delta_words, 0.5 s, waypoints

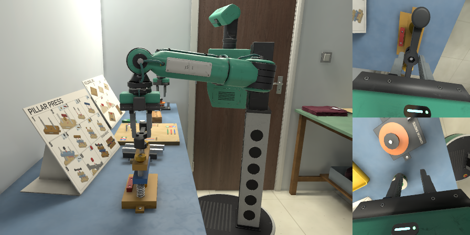R -102 312 1910, 1 100 -1, 97 -1 -26, 40. L -97 236 747, 2 100 0, 100 -2 5, 32. Base. Camera 431, 0 24 97, 100 -2 0

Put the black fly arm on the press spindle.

R right 1 away 1 tipaway 0 L down 6 tipleft 1 close 31 B500500499
